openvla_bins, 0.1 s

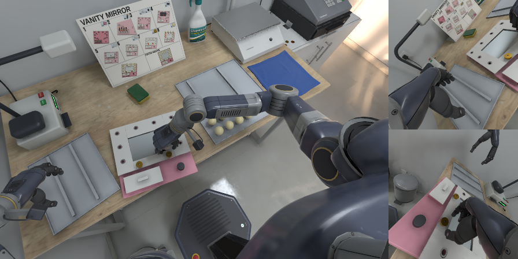R -105 79 701, -3 44 90, -92 34 -20, 22, tips 15 20 124, 15 73 126, 6 43 73, -10 40 66, -21 39 59. L -414 172 533, -3 44 90, 17 89 -42, 74, tips 15 -2 125, 21 -91 126, 4 -91 125, -13 -92 122, -28 -94 108. Base. Camera 1611, 3 -44 -90

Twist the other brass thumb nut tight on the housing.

129 132 130 128 127 125 53 128 128 128 128 128 128 128 128 128 128 128 128 128 128 128 128 128 128 128 128 128 199 128 128 128 128 128 128 128 128 128 128 128 128 128 128 128 128 128 128
